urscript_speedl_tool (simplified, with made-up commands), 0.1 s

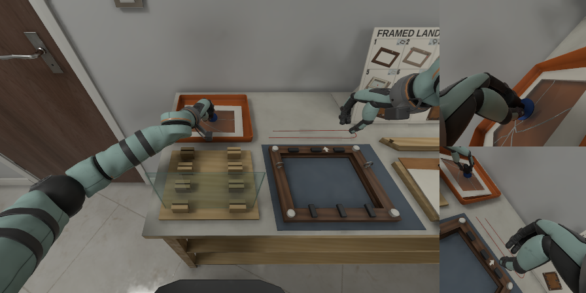R 302 307 317, 0 100 -1, -19 1 98, 16, tips 13 25 104, 18 53 105, 3 54 105. L -34 444 505, 24 86 46, -26 51 -82, 6, tips 12 -30 104, 18 -50 105, 3 -47 104. Base. Head 0 41. Camera 1329, 0 77 63, 100 0 0

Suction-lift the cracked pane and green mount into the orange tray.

right: speedl(in_tool([0.000, 0.000, 0.000, 0.00, 0.00, 0.00]), a=5)
right: rq_move(203)
right: set_thumb([0.000, 0.000, 0.000])
right: set_index([0.000, 0.000, 0.000])
right: set_middle([0.000, 0.000, 0.000])
left: speedl(in_tool([0.002, -0.026, -0.045, 0.00, 0.00, 0.00]), a=5)
left: rq_move(255)
left: set_thumb([0.000, 0.000, 0.000])
left: set_index([0.000, 0.000, 0.000])
left: set_middle([0.000, 0.000, 0.000])
set_base([0.000, 0.000, 0.00])
set_head([0.00, 0.00])
